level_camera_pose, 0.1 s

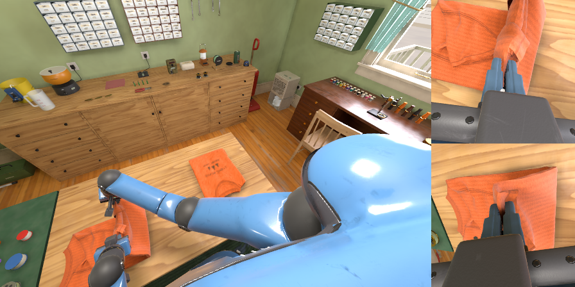R -465 706 288, -38 92 4, 85 33 42, 7. L -390 704 129, -45 76 47, 86 21 47, 7. Base. Head -29 49. Camera 935, 0 74 67, 100 1 0
R384677322462592504585533542007 L403676282455576547586521547007 B500500500 E500500

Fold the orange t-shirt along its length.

R380679321459591505584535542004 L399678281455576547585521547004
